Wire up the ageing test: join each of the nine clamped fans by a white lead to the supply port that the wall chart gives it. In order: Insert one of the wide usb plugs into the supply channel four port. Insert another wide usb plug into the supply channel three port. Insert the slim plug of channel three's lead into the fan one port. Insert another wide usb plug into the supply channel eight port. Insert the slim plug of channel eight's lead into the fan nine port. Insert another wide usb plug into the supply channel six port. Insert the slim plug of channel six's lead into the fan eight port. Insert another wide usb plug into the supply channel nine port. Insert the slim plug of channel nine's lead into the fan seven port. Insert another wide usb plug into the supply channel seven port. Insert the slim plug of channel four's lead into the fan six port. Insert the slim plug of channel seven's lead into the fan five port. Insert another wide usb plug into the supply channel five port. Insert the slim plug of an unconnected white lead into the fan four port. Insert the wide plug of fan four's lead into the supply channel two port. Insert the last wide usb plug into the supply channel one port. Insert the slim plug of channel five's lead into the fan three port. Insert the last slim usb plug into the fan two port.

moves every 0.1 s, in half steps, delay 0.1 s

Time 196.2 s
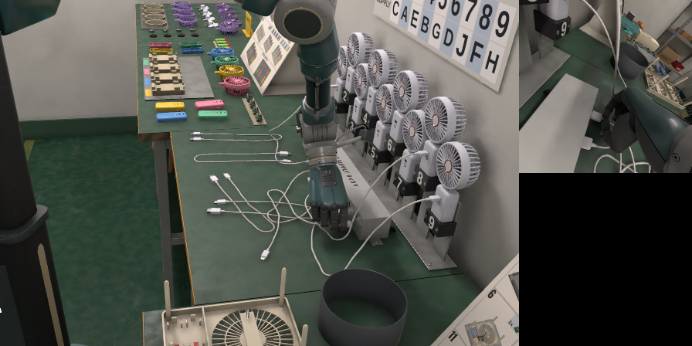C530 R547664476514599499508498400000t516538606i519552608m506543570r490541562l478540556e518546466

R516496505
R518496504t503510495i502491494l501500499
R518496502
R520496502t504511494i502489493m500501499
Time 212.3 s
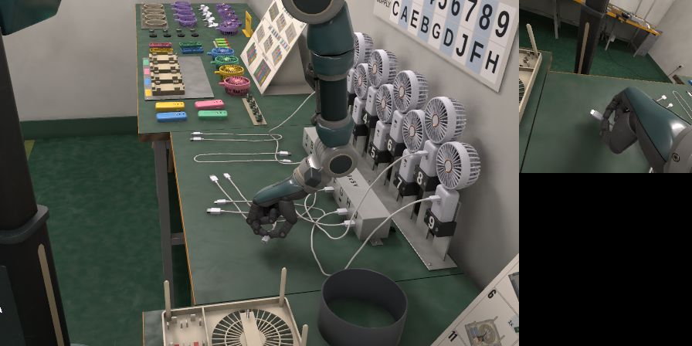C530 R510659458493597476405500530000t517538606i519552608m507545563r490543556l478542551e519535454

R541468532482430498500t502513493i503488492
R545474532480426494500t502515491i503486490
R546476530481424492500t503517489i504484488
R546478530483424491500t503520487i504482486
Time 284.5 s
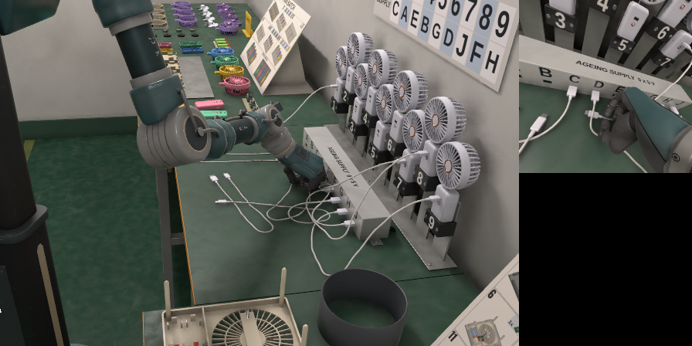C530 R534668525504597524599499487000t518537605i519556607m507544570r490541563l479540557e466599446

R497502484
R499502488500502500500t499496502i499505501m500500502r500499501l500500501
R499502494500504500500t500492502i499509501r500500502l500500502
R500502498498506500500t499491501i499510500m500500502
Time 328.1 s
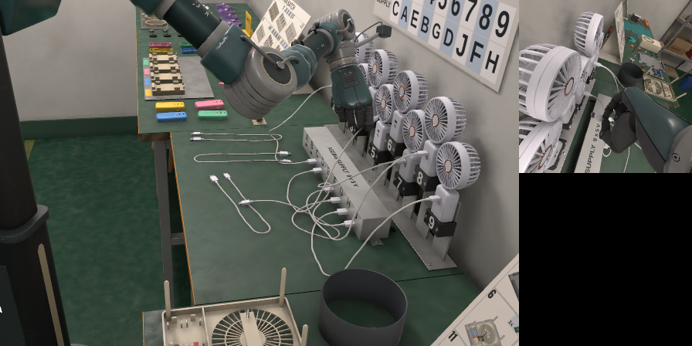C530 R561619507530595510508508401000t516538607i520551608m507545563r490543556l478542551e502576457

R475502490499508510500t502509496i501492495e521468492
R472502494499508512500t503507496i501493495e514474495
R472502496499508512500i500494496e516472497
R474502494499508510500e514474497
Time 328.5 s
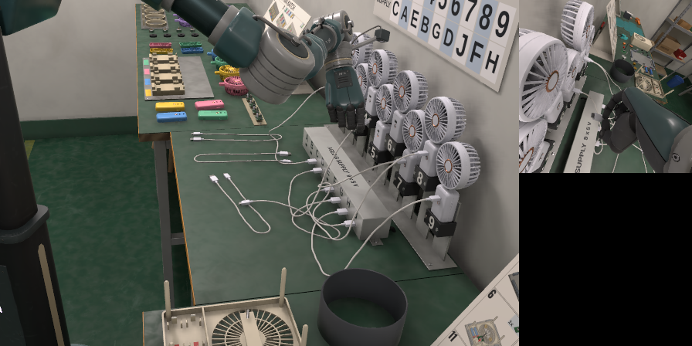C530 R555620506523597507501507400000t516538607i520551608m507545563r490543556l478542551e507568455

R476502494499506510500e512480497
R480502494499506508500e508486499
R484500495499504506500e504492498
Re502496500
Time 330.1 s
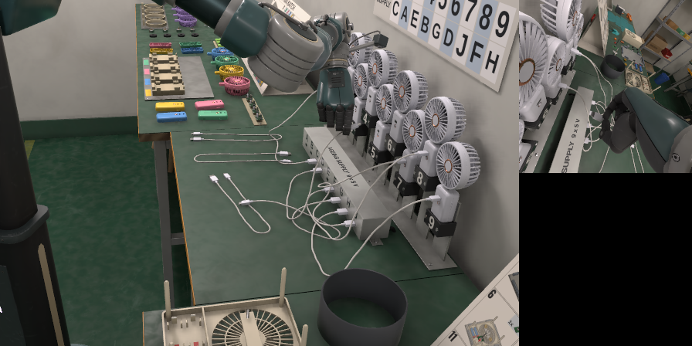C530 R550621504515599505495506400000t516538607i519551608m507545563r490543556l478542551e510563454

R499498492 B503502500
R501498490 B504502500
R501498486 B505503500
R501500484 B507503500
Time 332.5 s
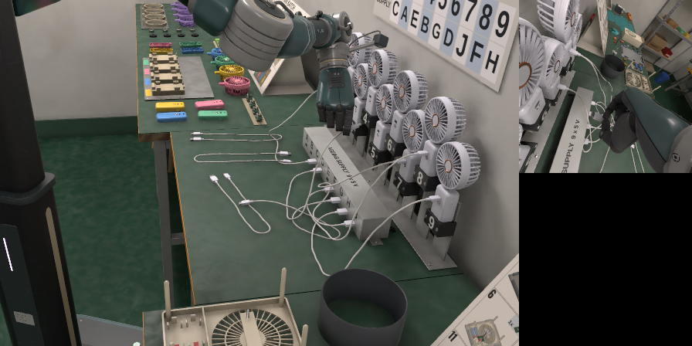C530 R550621504516599505494506400000t516538607i519551608m507545563r490543556l478542551e498557460

R503498466 B515508501
R503498468 B515507500
R505498468 B515507500
R507500468 B514507500
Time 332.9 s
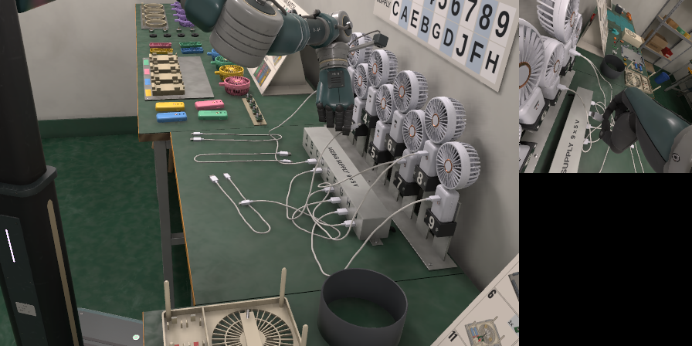C530 R549621504516599505494506400000t516538607i519551608m507545563r490543556l478542551e494556463

R505500470 B513507500
R502498472 B512506500
R502498472 B512506500
R504498476e497492492 B512505500
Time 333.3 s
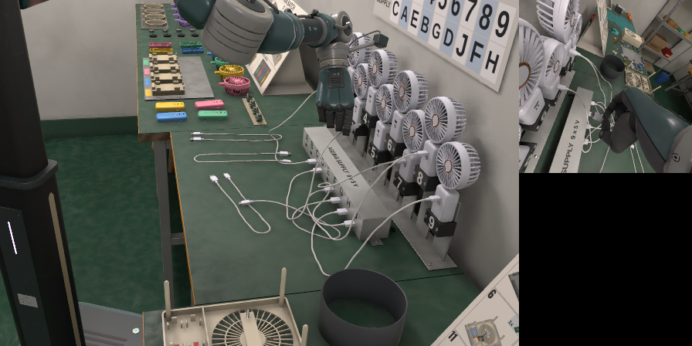C530 R549621503516599505494506400000t516538607i519551608m507545563r490543556l478542551e490556465

R504500478e499490492 B511505500
R504500480 B510505500
R502498480 B509505501
R502498482 B508504500
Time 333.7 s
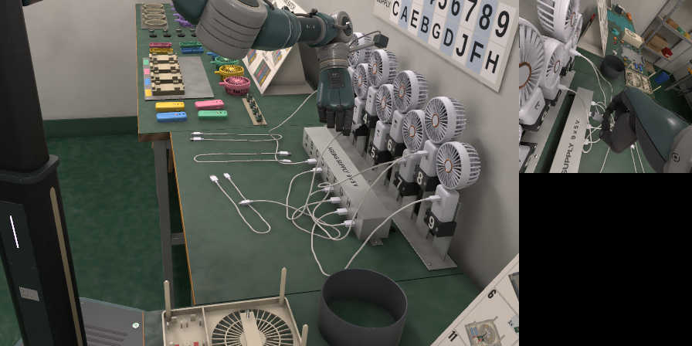C530 R550622504516599505494506400000t516538607i519551608m507545563r490543556l478542551e487555468

R501498484 B507503500
R501498486 B506503500
R501498488 B505503500
R499498492 B505502500
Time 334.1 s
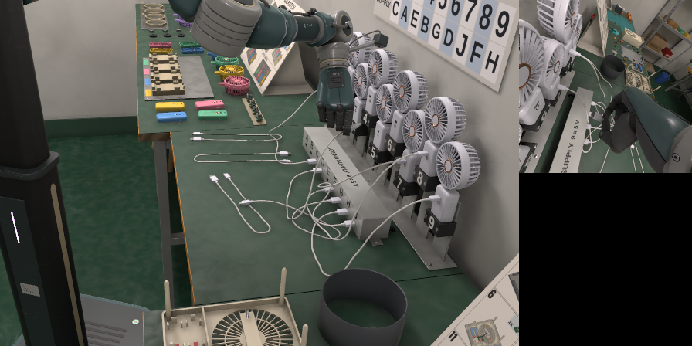C530 R550621504516599505494506400000t516538607i519551608m507545563r490543556l478542551e485555470

R499498494 B504501500
R498500496
B501501500
R498498498
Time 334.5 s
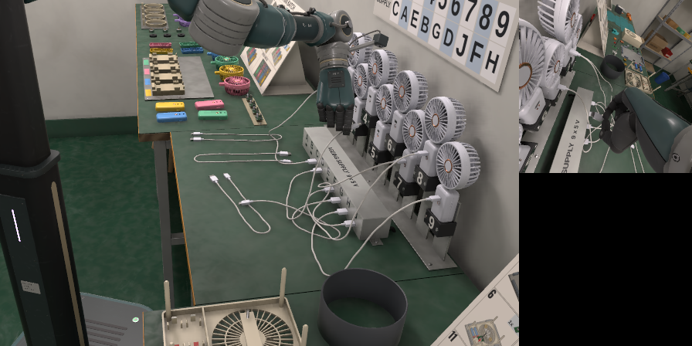C530 R550621504516599505494506400000t516538607i519551608m507545563r490543556l478542551e484555471

hold
hold
hold
R510498505
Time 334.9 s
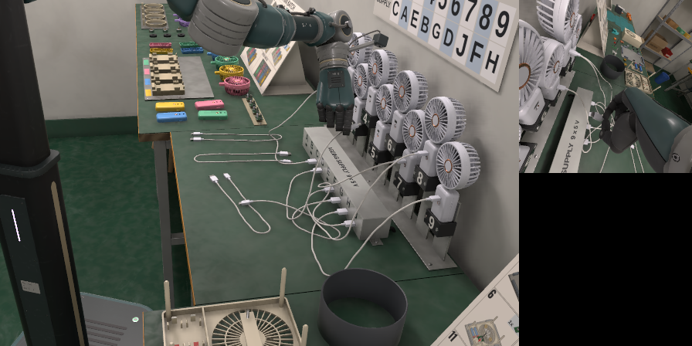C530 R550621503516599505494506400000t516538607i519551608m507545563r490543556l478542551e484555471

R521498508
R537500513500498500500
R549502516502498500500
R555500519502498500500
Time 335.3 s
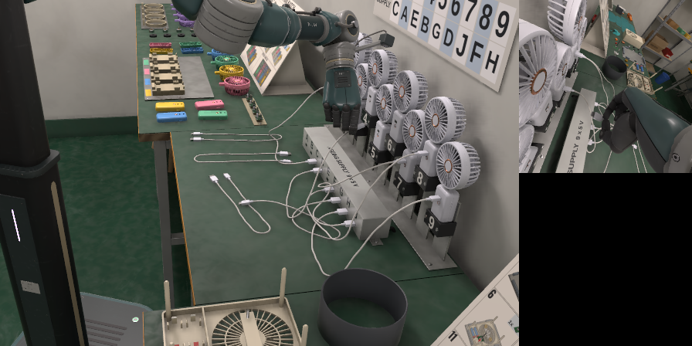C530 R554622505516599505495506400000t516538607i519551608m507545563r490543556l478542551e487554474

R551498516500498500500
R539498513500498500500t503508496i502492495
R527498508t502507497i501494496e522488530
R512498503
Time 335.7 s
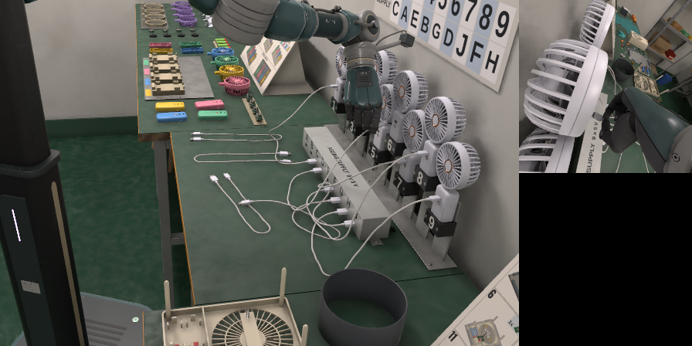C530 R565622508515599506496507400000t516538607i519551608m507545563r490543556l478542551e493553483

hold
hold
hold
hold
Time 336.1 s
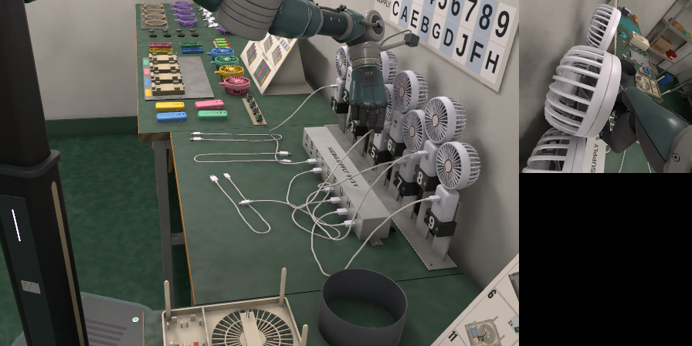C530 R567622509515599506496507400000t516538607i519551608m507545563r490543556l478542551e495552484

hold
R496500502
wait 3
R500498498502498500500
R504498498
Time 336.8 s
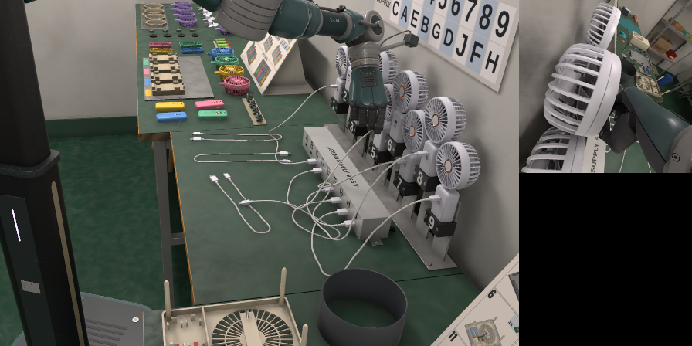C530 R567622509515599506496507400000t516538607i519551608m507545563r490543556l478542551e495552484

R504500498
R504498500
R504498502
R502498502
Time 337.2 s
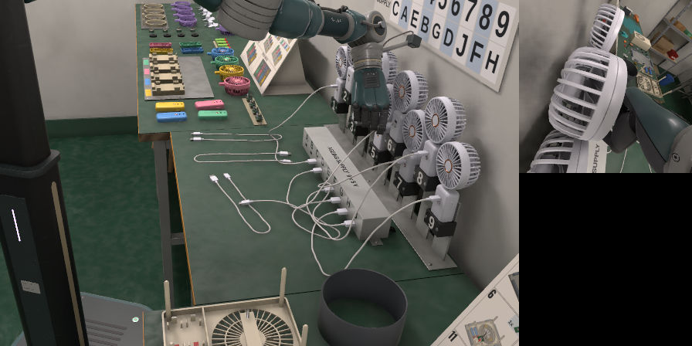C530 R569622508515599507497508400000t516538607i519551608m507545563r490543556l478542551e495552485

R502498502
hold
R502498502
hold
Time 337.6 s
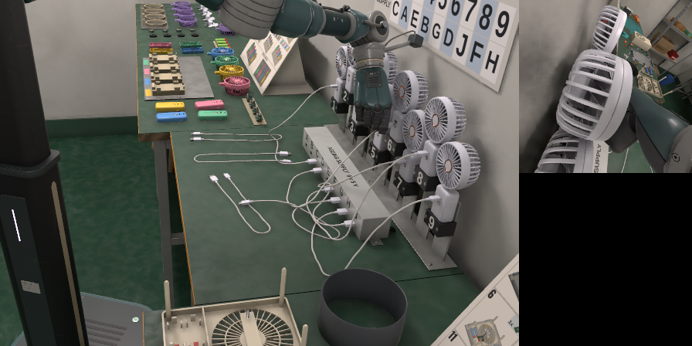C530 R570622509515599507497508400000t516538607i519551608m507545563r490543556l478542551e496552486

R500494502500500500500
R498490502t503507496i502493495
R500488504t503508495i502492494
R500490504t503510495i502491494
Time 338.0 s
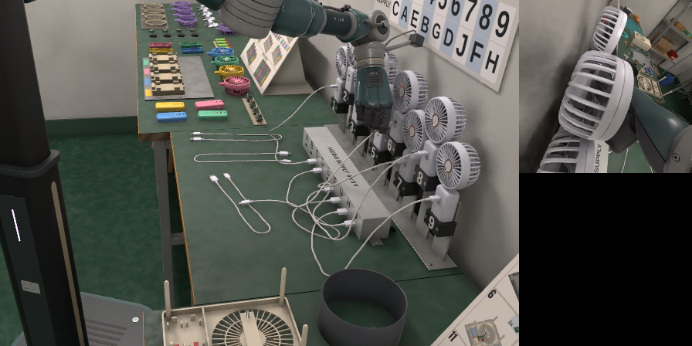C530 R570622509515599507497508400000t515538607i519551608m507545563r490543556l478542551e496551486

R502490502t503511494i502489493
R502488502t504512493i503488492
R504486502t504514491i503487490
R504486504
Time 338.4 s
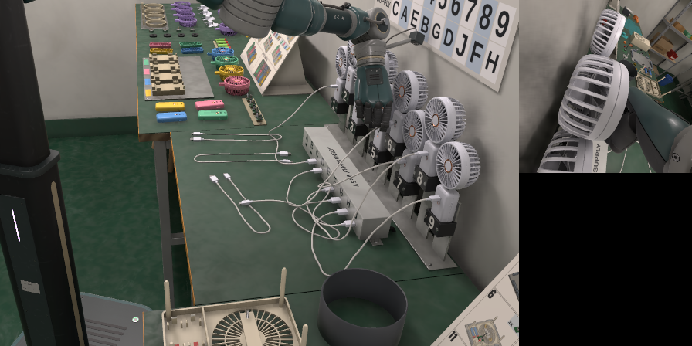C530 R570620509514599507497508400000t515538607i519551609m507545563r490543556l478542551e496551486

R504488502
R504488502
R504488502
R502488500500500498500
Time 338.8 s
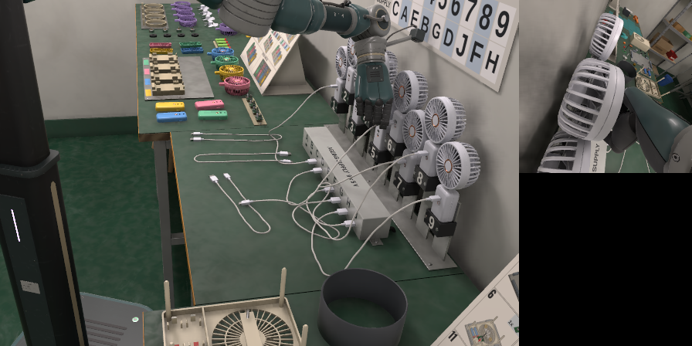C530 R570619509514599507497507400000t514539607i519551609m507545563r490543556l478542551e496551486

R502492500501502488500
R502496502502502480500
R502498504504502474500
R500500502504504474500
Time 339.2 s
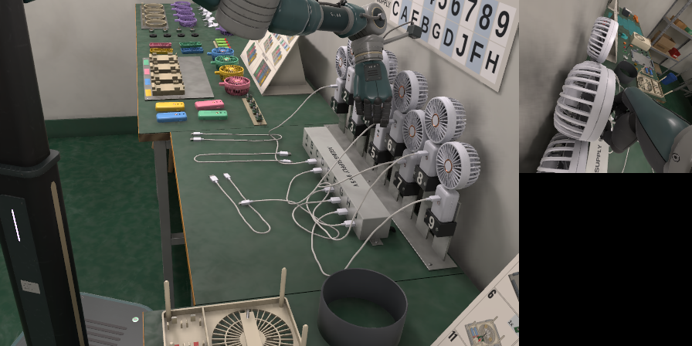C530 R570618509521597507497508400000t514539607i519551608m507545563r490543556l478542551e494552483

R502500502502504474500
R502500502502504476500
R502498504501502484500
hold
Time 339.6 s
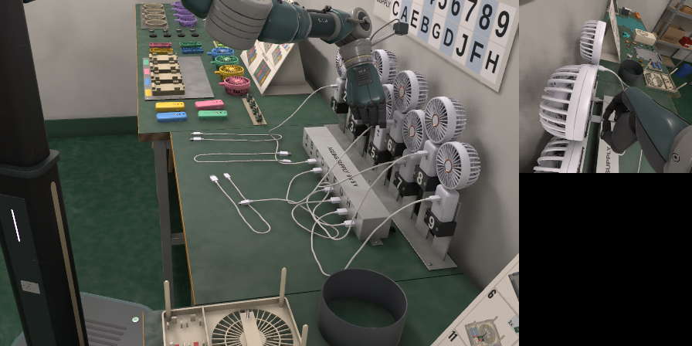C530 R570618509538592509496511401000t514539607i519551608m507545563r490543556l478542551e490555479

hold
hold
hold
R507496507t506519487i504482486l500500501
R511496509500500498500t507524482i505478481
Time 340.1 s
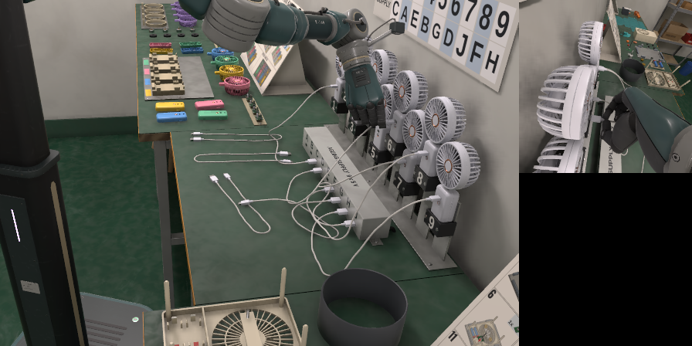C530 R570618509540591509496511401000t514539607i519551608m507545563r490543556l478542551e489555478

R517496511t508524482
R519496514l501500500
R521494514
R519496514
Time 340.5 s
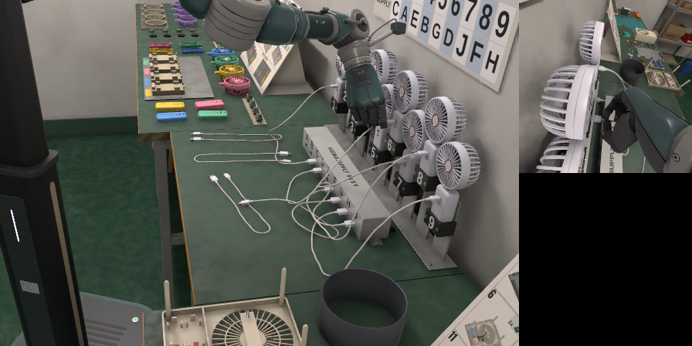C530 R571618509541591508496511401000t513539607i519551608m507545563r490543556l478542551e490555480

R517496513
R517498513
hold
R517496515
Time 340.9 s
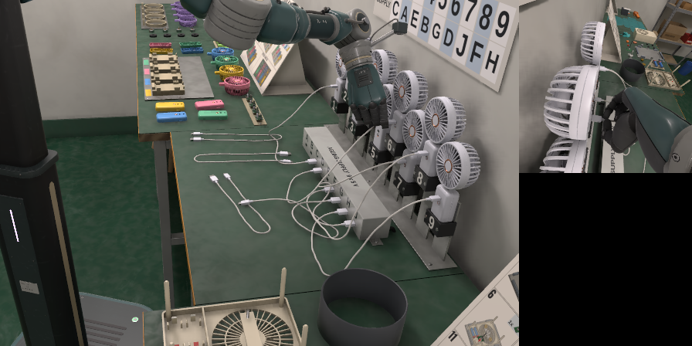C530 R572619509540591508495511401000t513540606i519551608m507545563r490543556l478542551e491555481

hold
hold
R517494515
hold
hold
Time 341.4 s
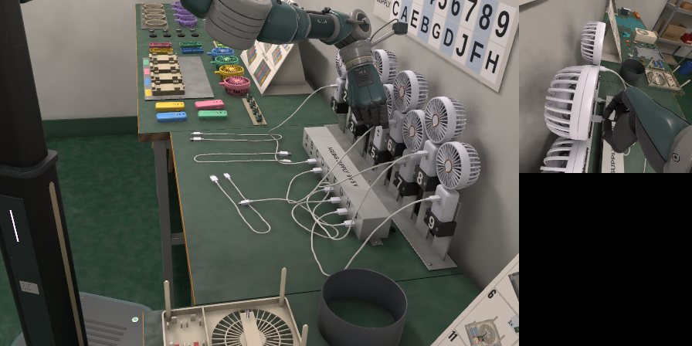C530 R572619509540591508495511401000t512540606i519552608m507545563r490543556l478542551e491555481

R507496513
R497496512t508516489i504485488m500499502r500499501l500499501
R495496512t506502496i500500496m500498507r500499504l501497503
R497496510t505491500i499512499m500498509r500498505l501498507
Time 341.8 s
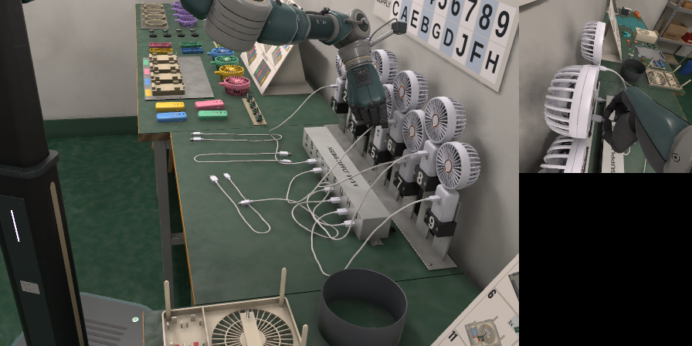C530 R572619510541591509496511401000t512540606i519552608m507545564r490543557l478541552e491556480

Rt505488502i498513501m500498505r500498508
R496494504t502489502i498512501m500499503l500500504
R490486499i499504501m499501503r500499503
R482478494500498500500t500499500r500500501l500500501
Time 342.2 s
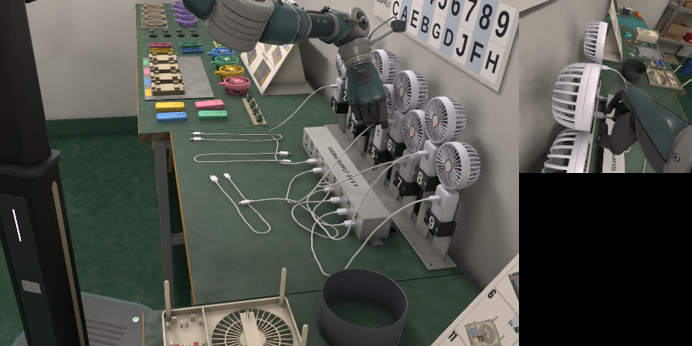C530 R572618512541591509496511401011t518529607i517566608m507542572r490540565l479539559e491556480

R453480488500486502500e461526463
R421490481500472502500i500499500e425550441
R396502475498460502500e392560429
R380512472498452502500t500503500i501497500e365564430
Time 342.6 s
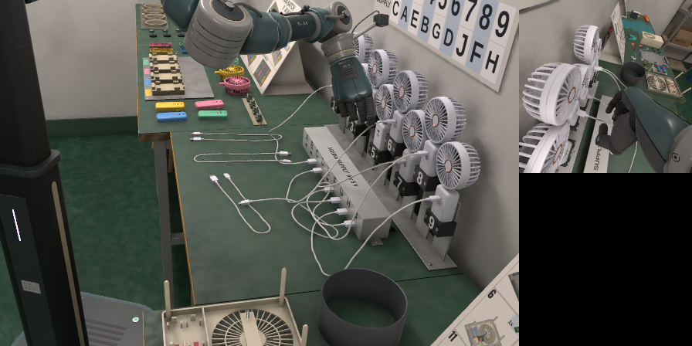C530 R560615509538591514510511401011t518529607i517566608m506543574r490540566l478539559e481560472

R372520471498448502500t500503499i500497499e343566439
R374524471500444502500t501510496i502491496m500500498r500500498l501500498e327558453
R382528472505438508500t500500499i500498499m500500501r500500501l501500500e322538465
R394530475511434513500t500505498i501493498m500500499r500500499l500500499e351490459
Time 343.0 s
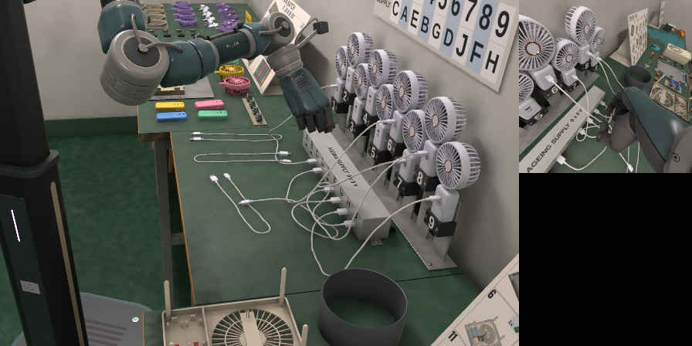C530 R533619503528592527547511413002t518535605i519560606m506543573r490540565l479539558e448573458

R425532482520434524500t499496502i499503502m500500501r500500501l500500501e418454455
R459530487523436532500t500498502m500500501l500500501e474466474
R485530493519432534500e510490495
R488532499512428529500e527514512
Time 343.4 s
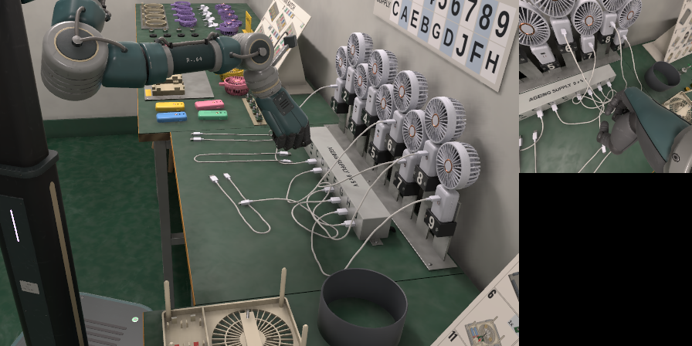C530 R518626499493589546578533447005t518533606i518562608m506543574r490540566l479539559e427569451

R484532503502424520500t500499500e532526521
R480534504499420512500e530538531
R480532504496418506500e530528525
R478534504494416501500e535506509
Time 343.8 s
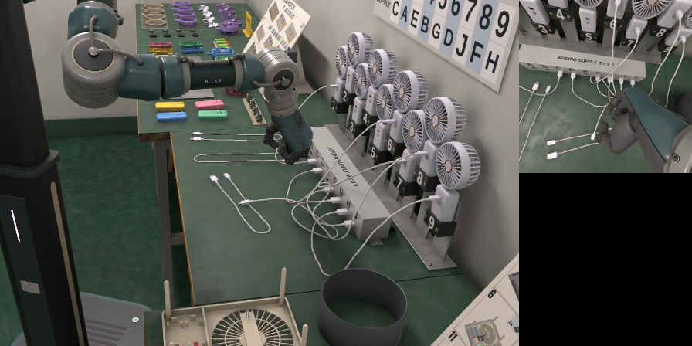C530 R514633499458584533589546496006t518532607i518562608m506543574r490540566l479539559e433574455

R476534502496416498500e534490499
R476534502499418494500e523506510
R474534504501418490500e515512513
R472534504503418488500e512504505
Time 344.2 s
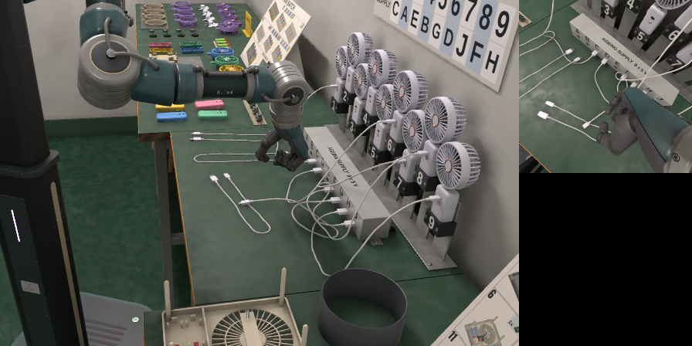C530 R509641498449586502576544547006t518532607i518562608m506543574r490540566l479539559e438575456

R472530500511418485500
R474530498522420482500
R476528496534426479500
R476530494544434482500
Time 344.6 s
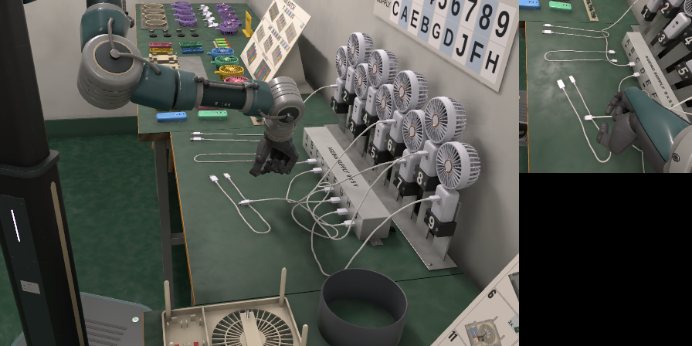C530 R504648497465593486540529587006t518532607i518562608m506543574r490540566l479539559e439575457

R482548494541450485500
R490566497531464491500
R494560501516480495500
R498542502
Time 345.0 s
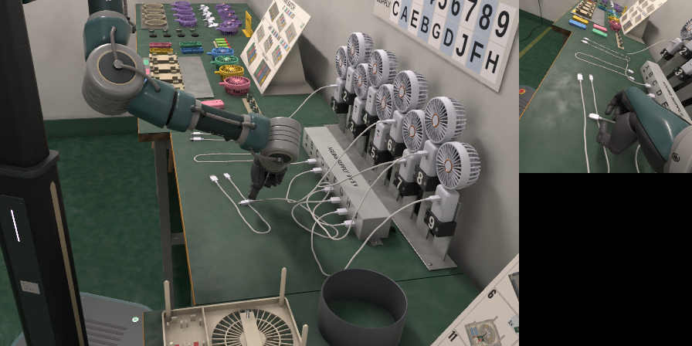C530 R501659496476597502509501600006t518532607i518562608m506543574r490540566l479539559e439580461

R498522502
hold
hold
hold
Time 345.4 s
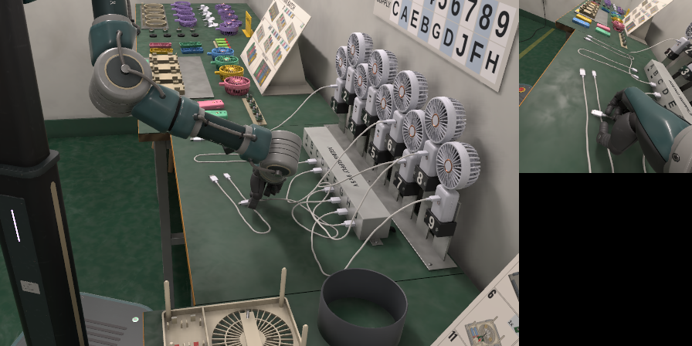C530 R501663496476597502508500600006t518532607i518562608m506543574r490540566l479539559e441582464

hold
hold
R502500504
hold
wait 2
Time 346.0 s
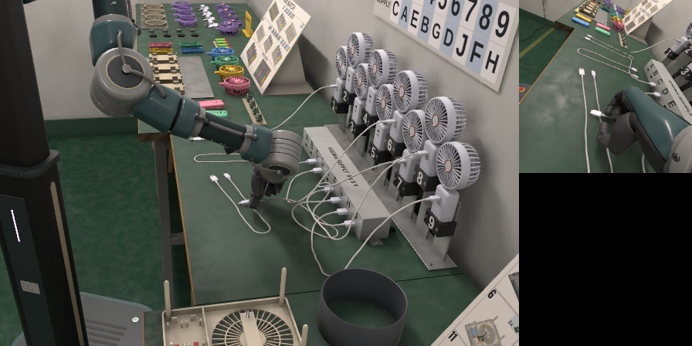C530 R501663496476597502508500600006t518532607i518562608m506543574r490540566l479539559e441582464

R496502506501500494500
R495506510499500488500
R493506511499502484500
R493506511499502484500
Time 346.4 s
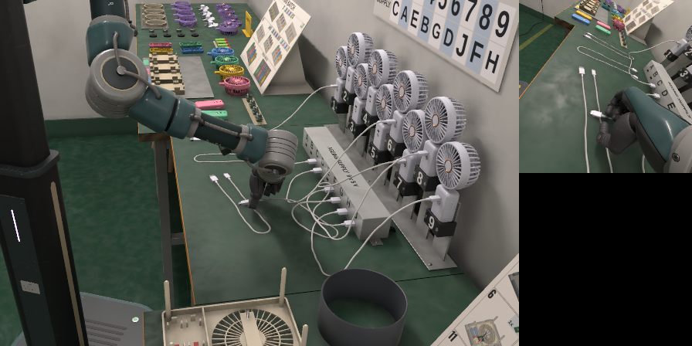C530 R501664497482598502509500600006t518532607i518562608m506543574r490540566l479539559e439583464

R495506512499502484500
R497506510499500486500
R497504508
hold
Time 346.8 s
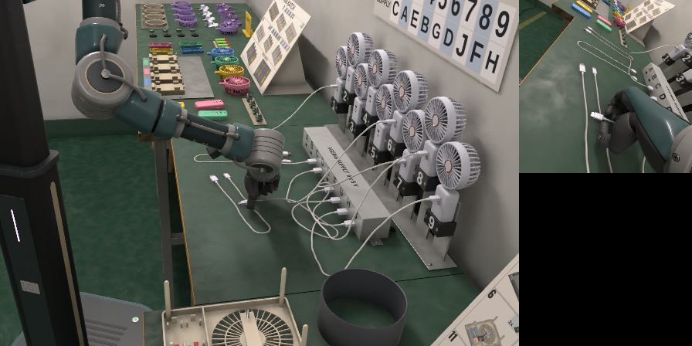C530 R501666499492600502509499600006t518532607i518562608m506543574r490540566l479539559e433584464

hold
hold
R498502502
R498504502t500503500i500497500
R498504502t500505500i501495500
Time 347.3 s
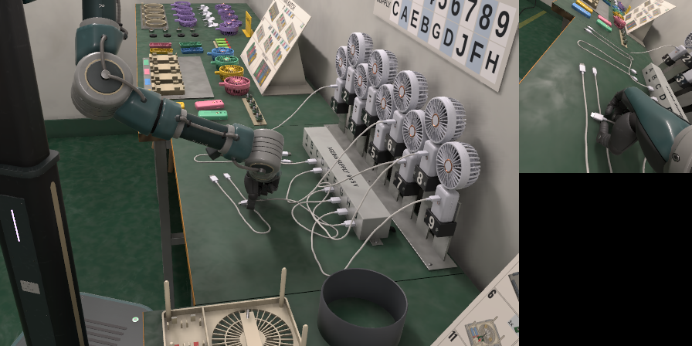C530 R501666499492600502509499600006t518532607i518562608m506543574r490540566l479539559e432585464

Ri501495500
Ri501495500
Rt500497499i500499499
Rt501504496i501493496m500500498r500500499l500500499
